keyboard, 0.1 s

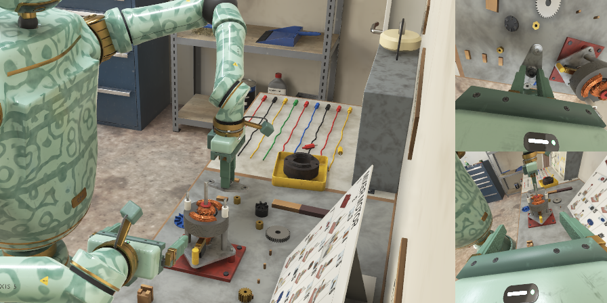R -120 612 855, 26 30 92, 96 0 -27, 110. L 15 703 1211, 0 100 -1, -31 -1 -95, 23. Base. Camera 823, 1 46 89, 100 -2 0

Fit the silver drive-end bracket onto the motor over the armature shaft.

L> a2 r10 s6 x16
